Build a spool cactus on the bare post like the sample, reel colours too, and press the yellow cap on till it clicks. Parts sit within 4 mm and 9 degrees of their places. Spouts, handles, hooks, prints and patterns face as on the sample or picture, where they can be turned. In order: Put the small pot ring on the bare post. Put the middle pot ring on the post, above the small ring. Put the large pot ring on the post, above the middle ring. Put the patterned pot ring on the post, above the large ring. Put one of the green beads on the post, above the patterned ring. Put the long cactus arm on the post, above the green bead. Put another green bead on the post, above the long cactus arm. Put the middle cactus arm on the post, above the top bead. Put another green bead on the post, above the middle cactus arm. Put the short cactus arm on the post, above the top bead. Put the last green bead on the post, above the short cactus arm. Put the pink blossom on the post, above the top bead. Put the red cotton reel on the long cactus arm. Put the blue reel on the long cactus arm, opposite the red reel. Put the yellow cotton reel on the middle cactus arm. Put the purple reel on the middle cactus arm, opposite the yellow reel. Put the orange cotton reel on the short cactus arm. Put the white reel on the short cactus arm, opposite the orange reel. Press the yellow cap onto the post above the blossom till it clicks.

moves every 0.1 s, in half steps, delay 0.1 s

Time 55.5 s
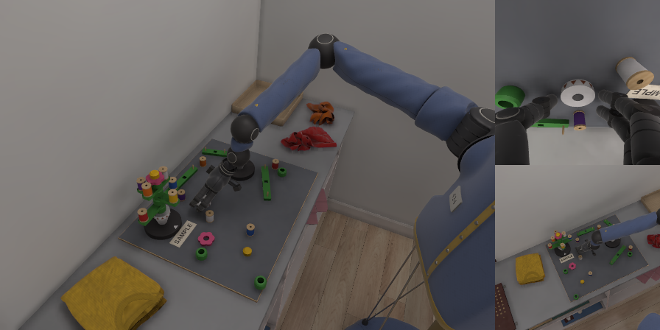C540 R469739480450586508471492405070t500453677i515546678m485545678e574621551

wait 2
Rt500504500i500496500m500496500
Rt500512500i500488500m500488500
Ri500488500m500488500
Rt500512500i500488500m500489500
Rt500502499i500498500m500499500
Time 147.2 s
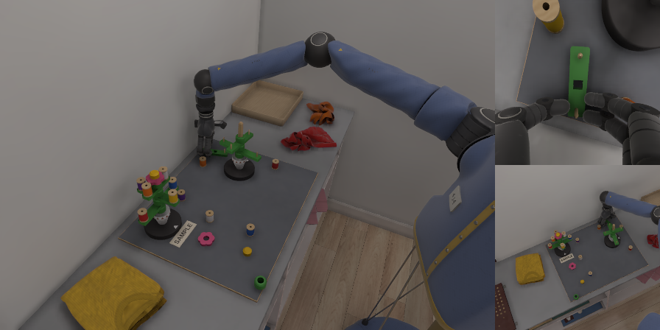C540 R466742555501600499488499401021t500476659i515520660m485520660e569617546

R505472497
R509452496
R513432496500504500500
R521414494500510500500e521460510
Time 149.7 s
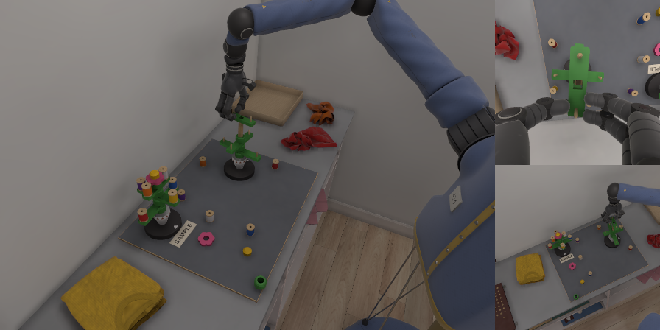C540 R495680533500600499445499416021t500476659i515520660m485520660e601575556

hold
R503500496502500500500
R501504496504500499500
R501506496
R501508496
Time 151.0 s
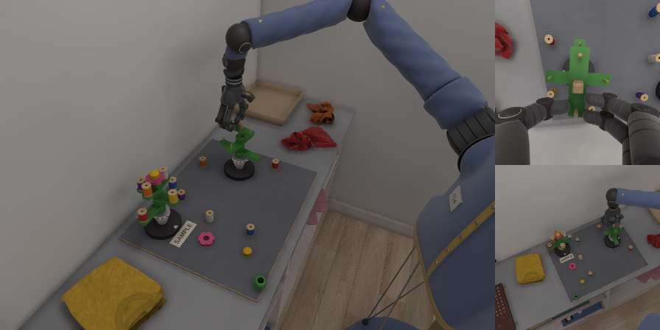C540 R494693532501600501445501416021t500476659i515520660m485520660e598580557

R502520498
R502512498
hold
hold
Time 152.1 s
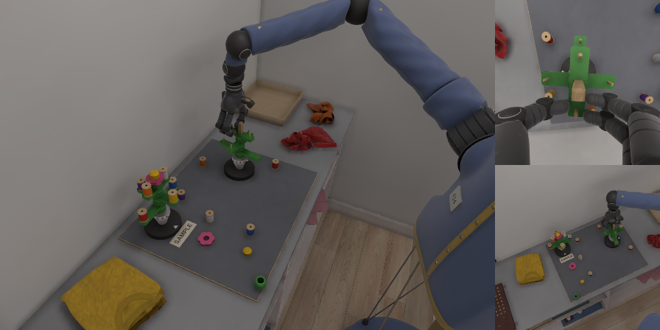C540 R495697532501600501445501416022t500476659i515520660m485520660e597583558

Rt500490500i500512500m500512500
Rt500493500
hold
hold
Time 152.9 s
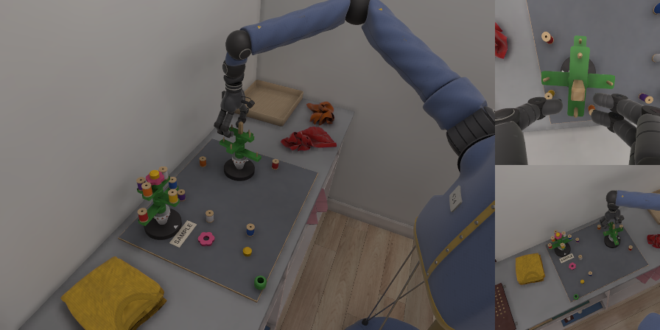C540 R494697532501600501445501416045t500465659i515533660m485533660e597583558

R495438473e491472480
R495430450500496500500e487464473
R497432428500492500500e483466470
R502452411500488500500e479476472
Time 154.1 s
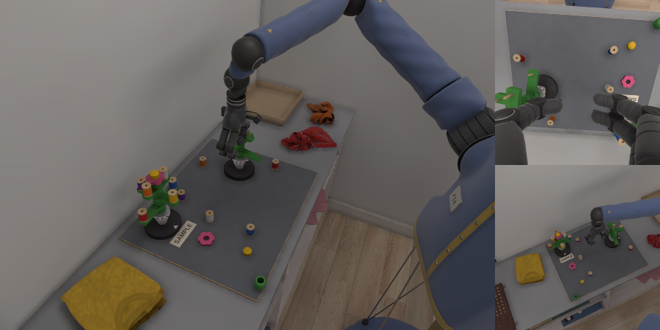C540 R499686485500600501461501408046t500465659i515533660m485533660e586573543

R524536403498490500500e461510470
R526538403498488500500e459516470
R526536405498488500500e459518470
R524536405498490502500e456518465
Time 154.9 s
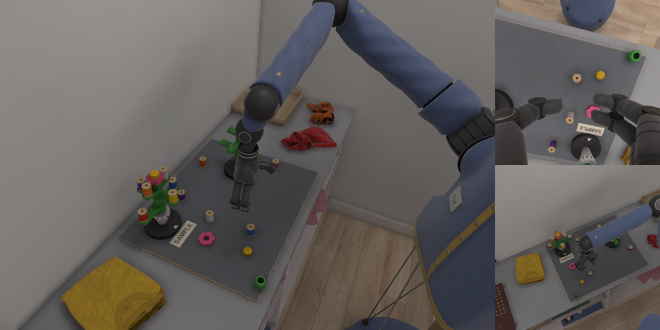C540 R509703443500600500477500403046t500465659i515533660m485533660e567577526

R528532403498488500500e453520447
R528532403498490502500e454520441
R530534404500490500500
R528536405498488500500
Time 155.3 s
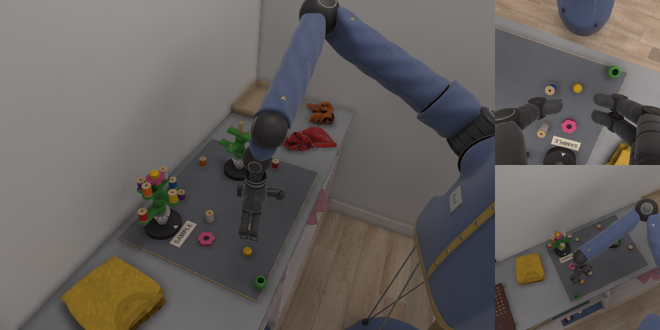C540 R515711422500600500485500401046t500465659i515533660m485533660e556580512

R527542409498488500500
R523554421498490502500e457538437
R520560435498492502500
R514558456498492500500
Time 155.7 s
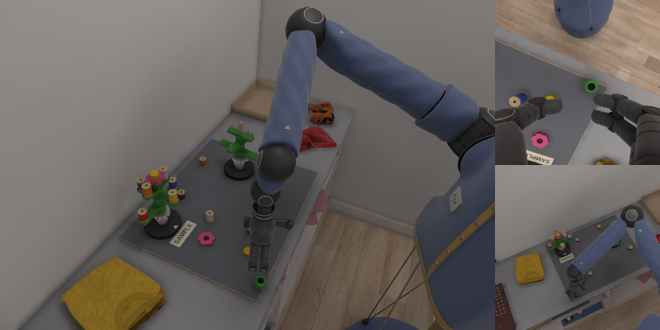C540 R521721403500600499493499400046t500465659i515533660m485533660e546586497

R509552473
R504536489500498502500
R503522494
R503508496
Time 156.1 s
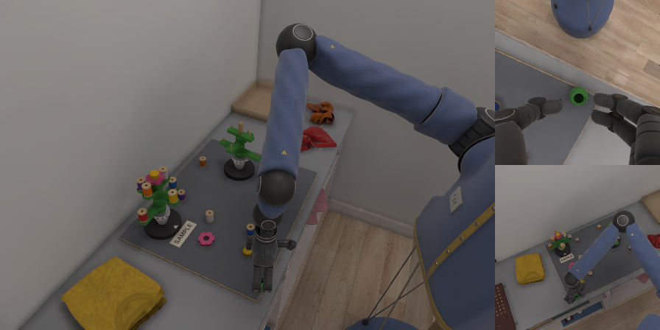C540 R523732397501600499497499400046t500465659i515533660m485533660e541594491

R502502498
hold
hold
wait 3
R501506496
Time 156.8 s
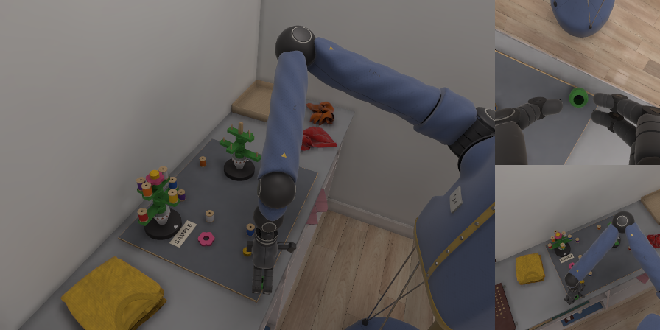C540 R523734396500600499497499400046t500465659i515533660m485533660e541595491

R501514496e495510493
R500524498
R500530498
R502530498
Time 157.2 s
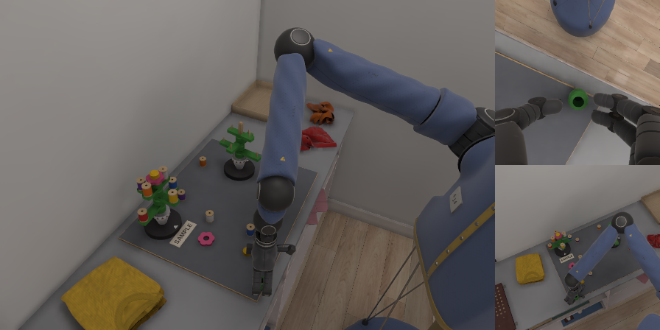C540 R523737396500600499497499400046t500465659i515533660m485533660e540597490

R502524498
R502516498
R500508498
R500502498
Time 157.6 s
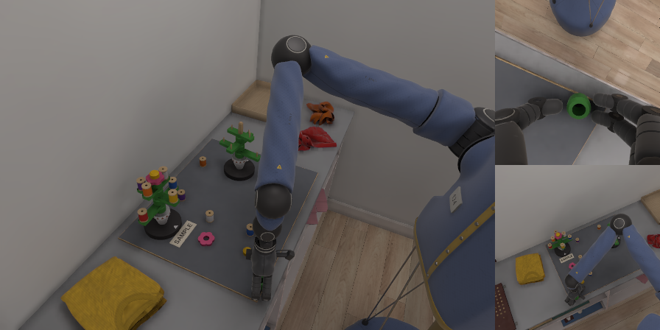C540 R523743396500600499497499400046t500465659i515533660m485533660e538602489

hold
hold
hold
Rt500507500i500492500m500491500
Rt500510500i500488500m500488500
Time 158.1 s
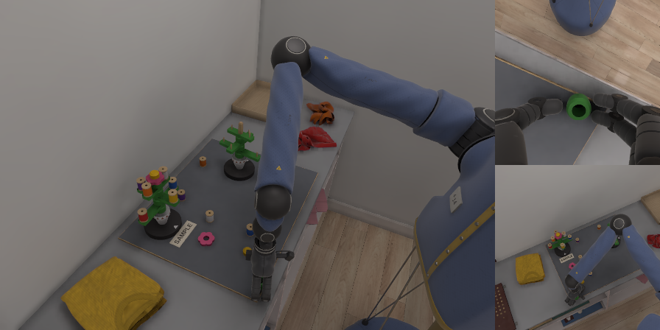C540 R523743396500600499497499400045t500466659i515533660m485533660e538602489

Rt500506500m500494500
Rt500503500i500495500m500495500
Rt500499499i500500499m500499499
Rt500502498i500498498m500496498
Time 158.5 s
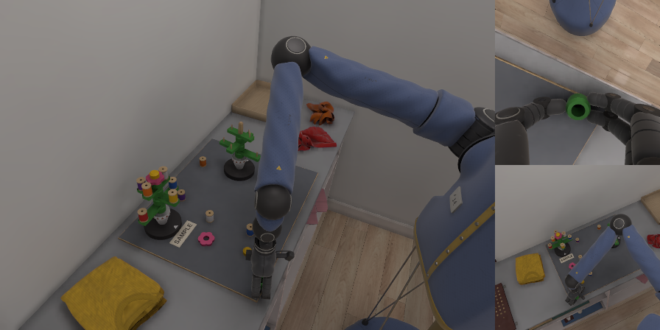C540 R523743396500600499497499400030t500472659i515524661m485525661e538602489

Rt500506496i500496497m500495497
hold
R502492498t500507497i500494498m500494498
R502480500t500507498
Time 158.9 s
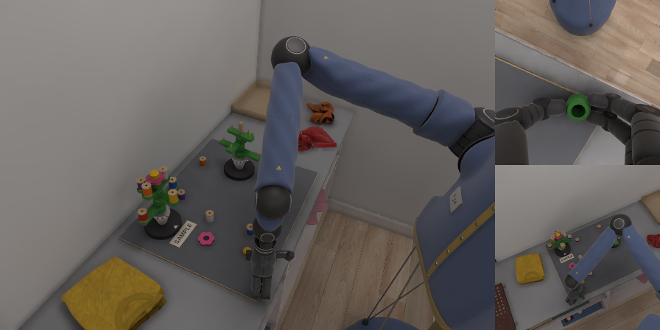C540 R523743396500600499497499400029t500473657i515524659m485524659e538602489

R501462506e510476510
R499444518m500494498e519460520
R495432536t500506498e529454542
R491428557e539454562
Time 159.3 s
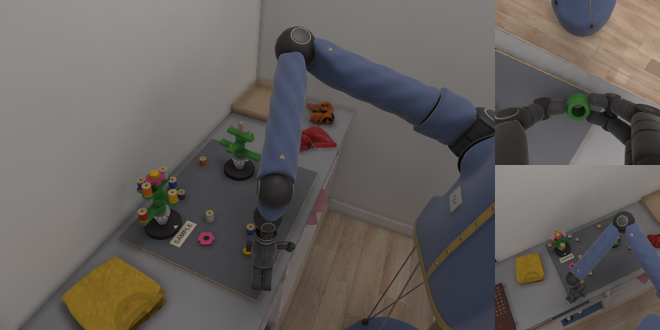C540 R522734399500600499497499400029t500473658i515524660m485524660e541596492

R490432575500500498500e546458572
R488440585e551462579
R487446591e553468577
R487450593e555472575
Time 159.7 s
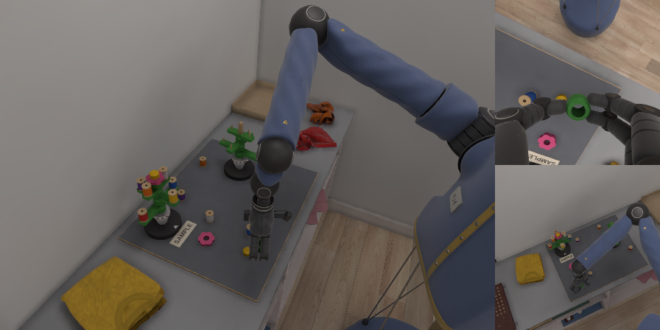C540 R520721417500600498497498400029t500473658i515524660m485524660e551586507

R487452593e556476573
R487454591e555480567
R485454593e555482563
R487454593e558482562
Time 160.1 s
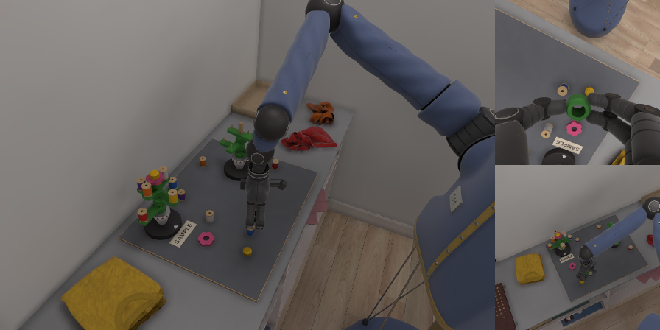C540 R516711437500600498497498400029t500473658i515524660m485524660e563580523

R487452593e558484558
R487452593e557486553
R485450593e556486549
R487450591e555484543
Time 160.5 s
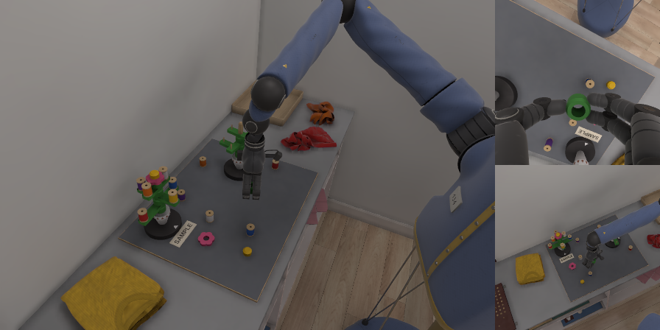C540 R513701459500600498497498400029t500473658i515524660m485524660e577576537

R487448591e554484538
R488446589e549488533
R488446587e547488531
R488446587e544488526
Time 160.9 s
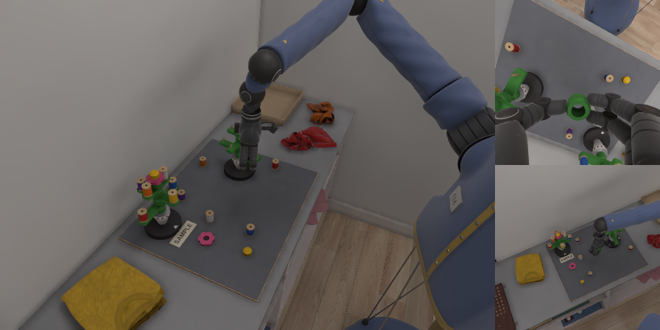C540 R510690479500600498497498400029t500473658i515524660m485524660e589572546

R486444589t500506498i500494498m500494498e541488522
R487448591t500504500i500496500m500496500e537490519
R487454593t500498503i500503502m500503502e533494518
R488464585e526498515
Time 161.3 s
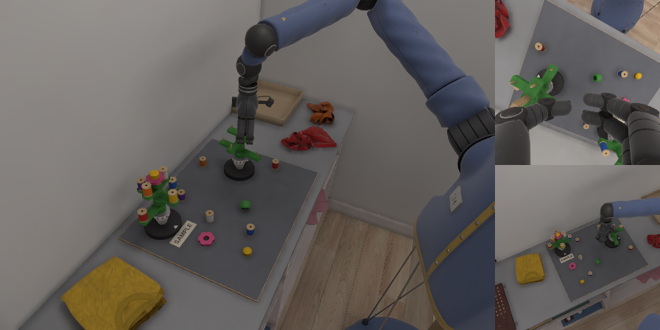C540 R506678502500600498497498400015t500480657i515517658m485517658e601569553

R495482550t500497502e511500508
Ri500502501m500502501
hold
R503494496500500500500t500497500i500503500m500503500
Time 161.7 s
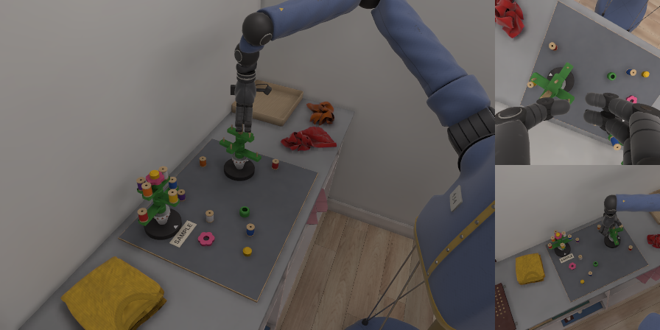C540 R505676509500600499497499400022t500477659i515521660m485521660e603569554

R503488496t500489500i500511500m500512500
R504482489t500489500i500511500
R504482466500504500500
R507488442502508500500i500504500
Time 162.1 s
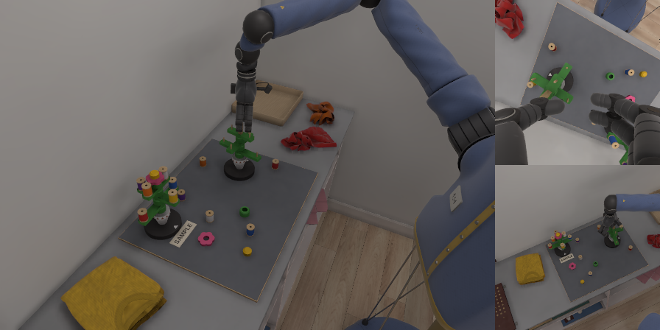C540 R505673506500600498496498400043t500466658i515531660m485532660e603568553

R508510424502512500500e474502485
R509536418500514500500e466512486
R510558425498514500500e461526491
R508574434498514500500e460538495
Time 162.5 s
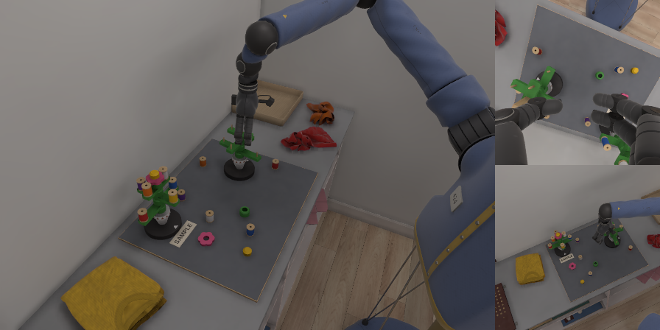C540 R507680490500600499486499401045t500465659i515533660m485533660e596569549

R508584445500516500500e460544497
R507586452500516502500e460548497
R506586454500514502500e460548499
R506590458498514502500e458554496
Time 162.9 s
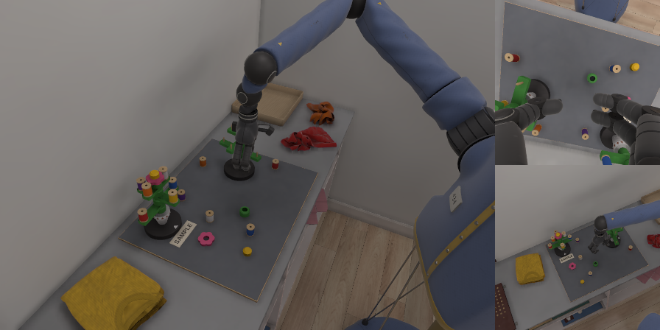C540 R508697481500600499476499403045t500465659i515533660m485533660e589575547

R505590460498514502500e460554495
R505590462500514500500e459556492
R505584464500514500500e459556490
R504578466500514502500e463550489
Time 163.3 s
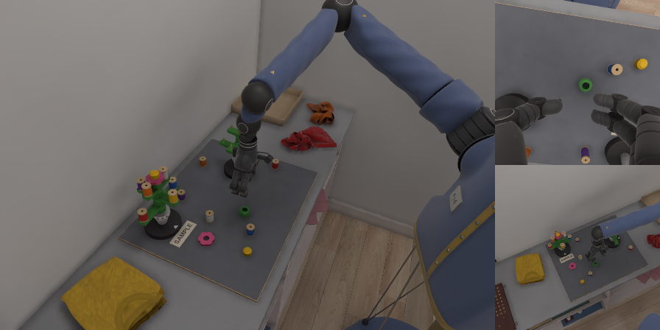C540 R509720471501600499464499407045t500465659i515533660m485533660e577588544

R505566474500510502500e473542493
R506554481500506502500e478540496
R504534491e488528500
R503518494
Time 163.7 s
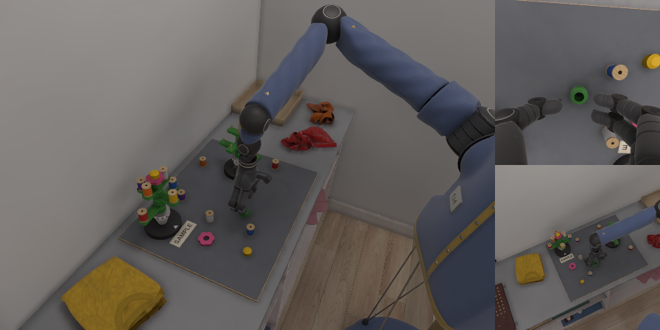C540 R510732468500600499459499409045t500465659i515533660m485533660e572594542

R503508496
R500504498
hold
hold
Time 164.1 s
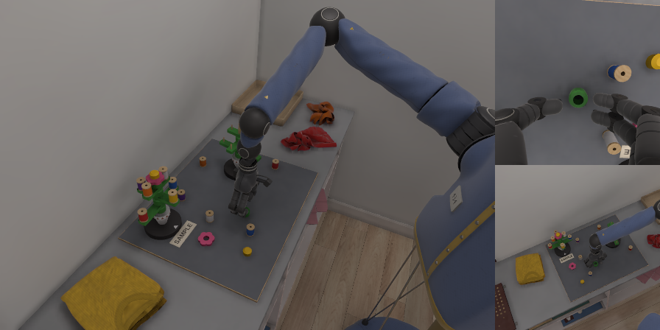C540 R509734467500600499459499409045t500465659i515533660m485533660e571596542

R502496498
hold
R502496498500502500500
hold
R500498498500500500500
hold
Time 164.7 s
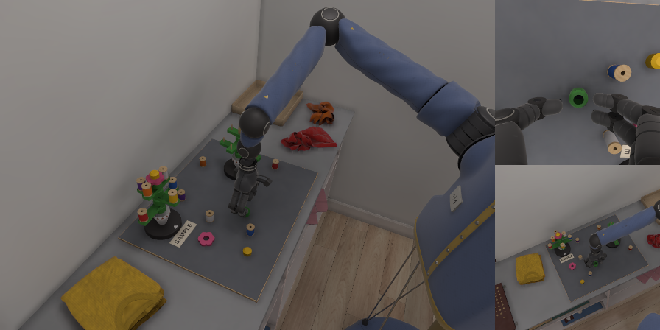C540 R509734467500600499459499409045t500465659i515533660m485533660e571596542

hold
R502502498
R502512498
R502522498
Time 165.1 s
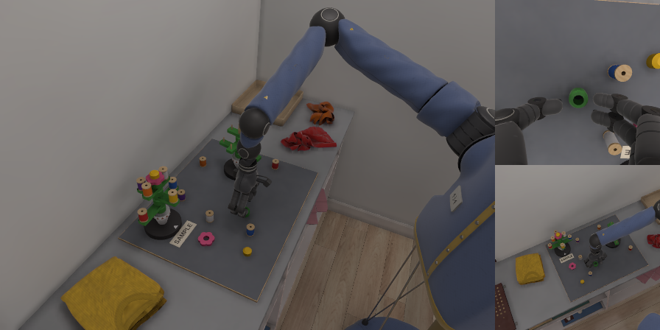C540 R509735467500600499459499409045t500465659i515533660m485533660e571598542

R500528498
R500528498
R502526498
R502516498e494510497
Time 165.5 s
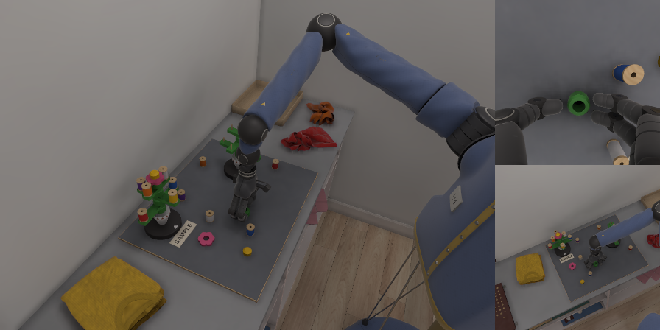C540 R509741467500600499459499409045t500465659i515533660m485533660e569601542

R501508496
R501502496
hold
hold
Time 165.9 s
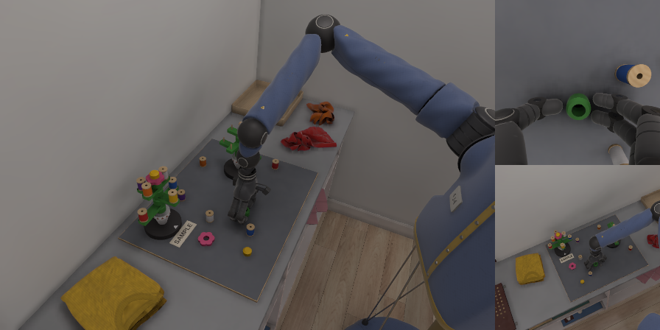C540 R509743467500600499459499409045t500465659i515533660m485533660e568602541

Rt500501500i500497500m500497500
Rt500510500i500488500m500489500
Ri500489500m500489500
Rt500505500i500495500m500495500
Rt500498500
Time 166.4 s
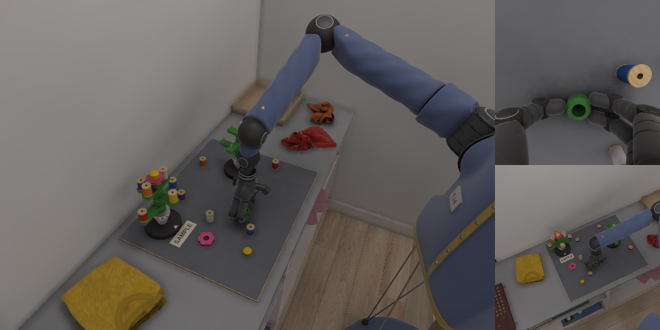C540 R509743467500600499459499409030t500472659i515525660m485525660e568602541

Rt500500498i500498498m500498498
Rt500504498i500495498m500496498
Rt500506497i500495498m500495498
R502496498t500507498i500494499m500494499
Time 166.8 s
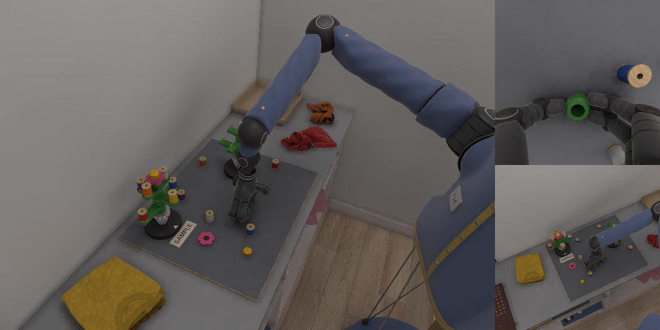C540 R509743467500600499459499409030t500472658i515524659m485524659e568602541

R502486498t500507498
R502474500i500494498m500494498
R501454508
R498438520t500507497i500493497
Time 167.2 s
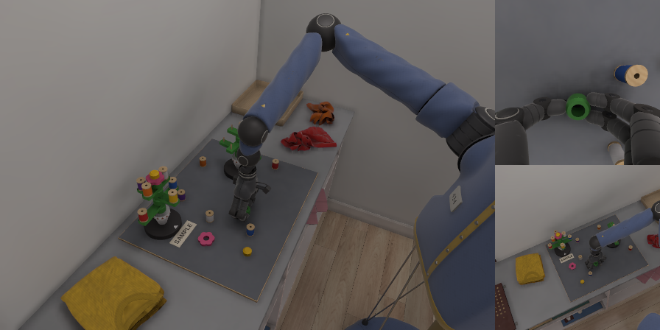C540 R510741467500600499459499409028t500473658i515523660m485523660e569601542

R497424536500496500500e537460521
R495414548500492500500e545454523
R494412556500490498500e548456525
R495416562500490498500e548462525
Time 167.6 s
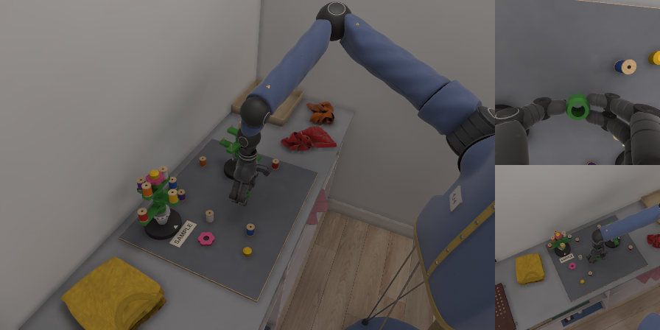C540 R508726475499600498462498408028t500473658i515523660m485523660e578592547

R492416566502492500500e548466525
R494418564502492500500e545468521
R495414562500490498500e544466516
R495412560500490498500e539466511
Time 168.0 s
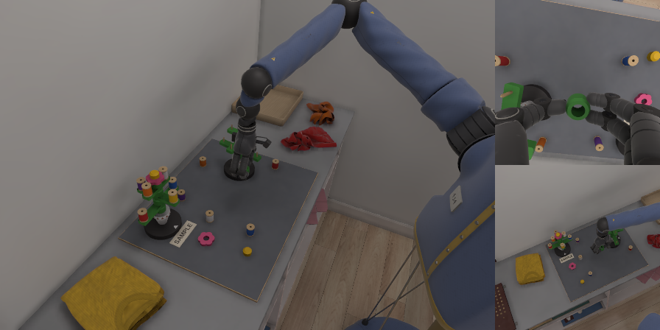C540 R507708489499600498468498405028t500473658i515523660m485523660e589584552

R493412558502490500500e537466509
R493412558502490500500e534466504
R495418562502492498500e530472503
R493422570502492498500e528476503
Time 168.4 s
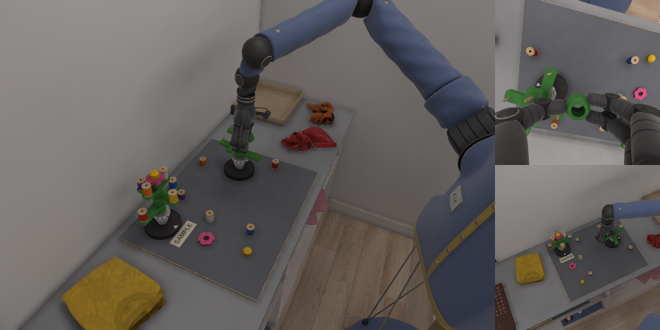C540 R505687505500600498477498403028t500473658i515523660m485523660e600574555

R492442576502490500500e523484506
R491466580502492500500e519494508
R493490572502494500500e509504508
R496510556502496498500
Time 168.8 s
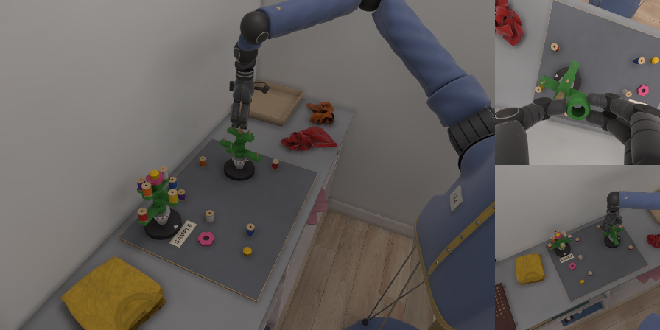C540 R503677520500600498482498402028t500473658i515523660m485523660e605571557

R498516532
R500516512
R502508500
hold
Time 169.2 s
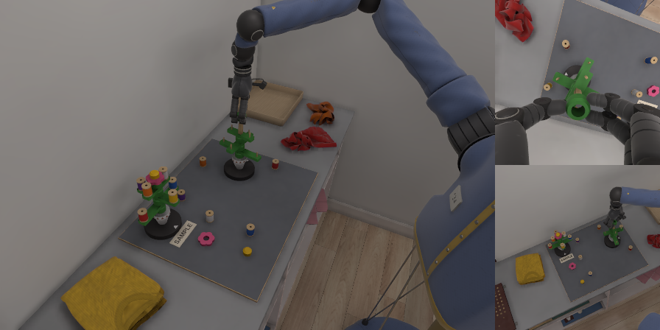C540 R502681528501600499484499401028t500473658i515523660m485523660e605574558

hold
R502498498
hold
hold
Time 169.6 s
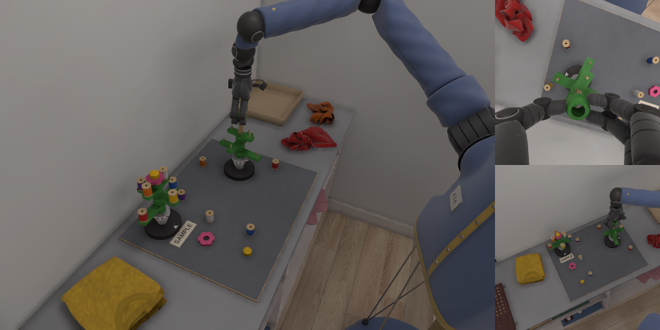C540 R502681528500600499484499401028t500473658i515523660m485523660e605574558

hold
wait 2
R501496496
hold
R501496496
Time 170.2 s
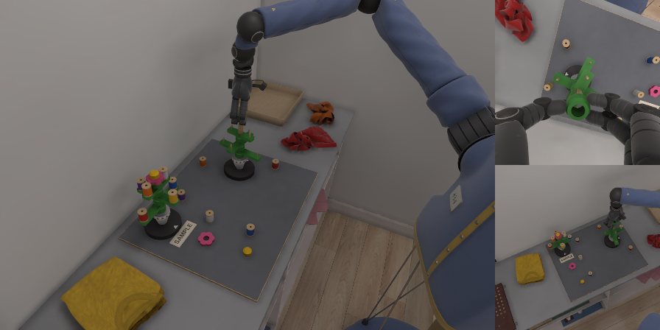C540 R502681528500600499484499401028t500473658i515523660m485523660e605574558

hold
R503496496
hold
R503498496498500502500
R501502494
R501508496498500502500
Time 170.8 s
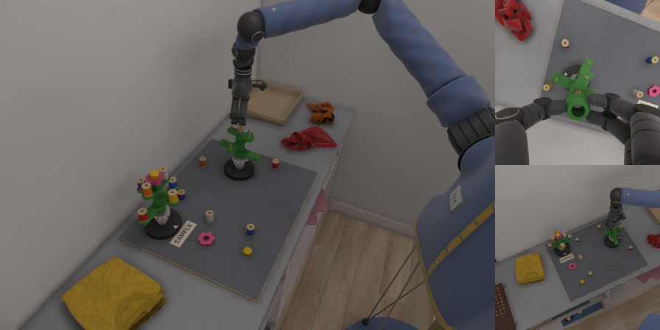C540 R502682528500600498484498401028t500473658i515523660m485523660e606574559

R501510496t500506498m500493497
R502510498
R501512496
R501522496
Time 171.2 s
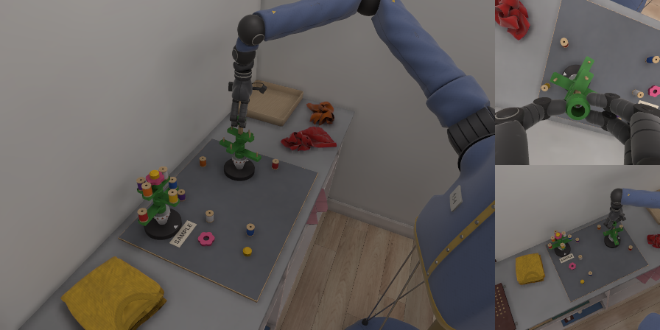C540 R502684528500600497484497401028t500473658i515523660m485523660e606576560

R503532496
R502536498e491520504
R502536498e491516502
R503526496
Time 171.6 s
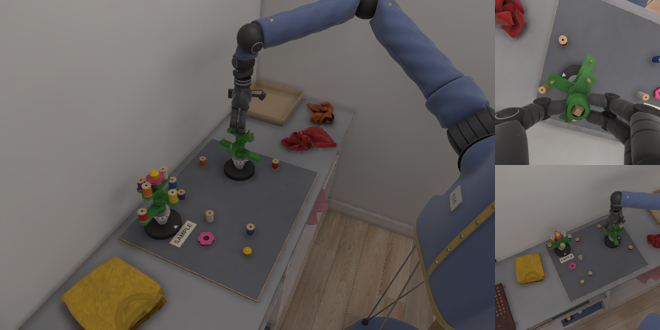C540 R502692528500600497484497401028t500473658i515523660m485523660e605579560

R503516496
R502506498
hold
hold
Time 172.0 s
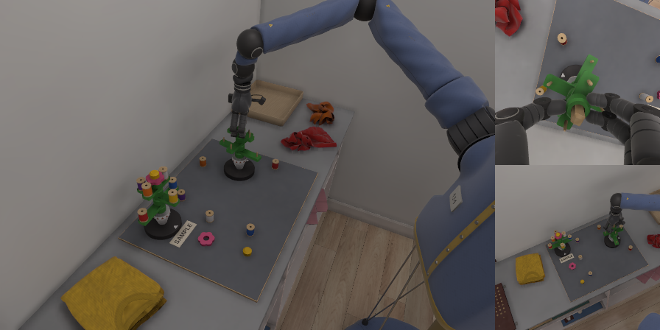C540 R502695528500600497484497401028t500473658i515523660m485523660e604581561

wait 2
Rt500505499i500495498m500495498
Rt500502499i500498499m500498499
Rt500499500i500501500m500501500
Rt500498500i500502500m500502500
Rt500497500i500503500m500503500
Rt500496500i500504500m500504500
Rt500491503i500512503m500512503
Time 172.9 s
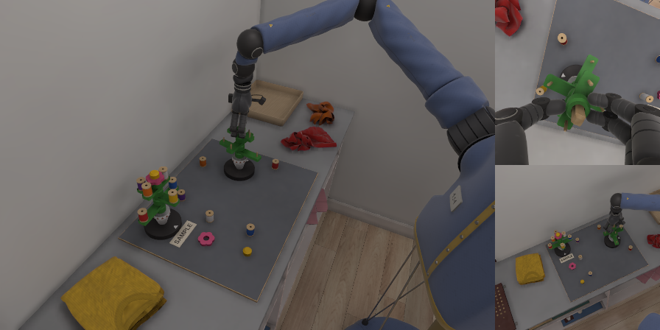C540 R502696528499600497484497401033t500470658i515526660m485526660e604581561

Rt500492504i500511504m500511504
hold
Rt500498502
hold
